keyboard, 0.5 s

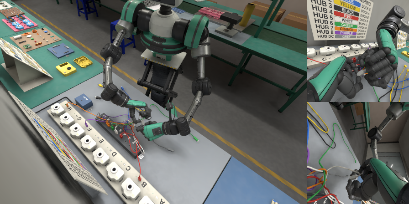R -7 670 471, 38 73 -57, 84 -2 54, 13, tips 17 27 106, 17 67 108, 6 44 75, -10 40 66, -22 39 60. L -13 701 470, -42 64 64, 84 0 55, 2, tips 18 -35 106, 18 -58 108, 7 -45 63, -10 -43 56, -22 -42 51. Base. Camera 796, 4 74 67, 100 -6 0

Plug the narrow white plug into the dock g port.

R> d1 f11 s2 L> x2
